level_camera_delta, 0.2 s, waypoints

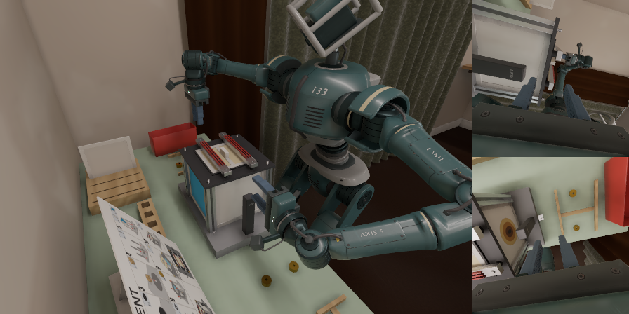R -140 406 892, -1 100 1, -48 -1 88, 30. L 53 435 527, -47 0 88, 0 -100 0, 50. Base. Camera 626, 0 54 84, 100 0 0

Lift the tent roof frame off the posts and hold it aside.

R503495491500500500500 L489500522500500500500 B499500500
